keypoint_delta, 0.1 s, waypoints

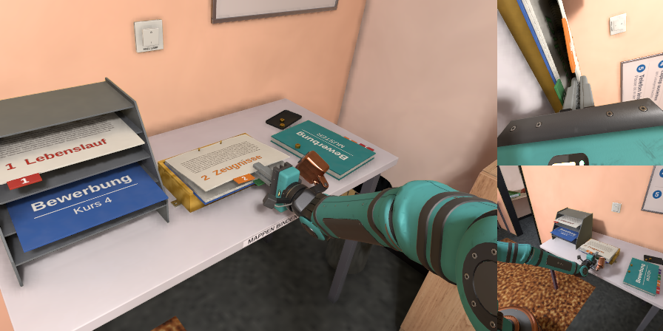R 69 548 804, -63 0 78, 0 -100 0, 3. Base. Camera 641, 4 56 83, 100 -8 0

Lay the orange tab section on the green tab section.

R501500500500512500500488500 B499500500
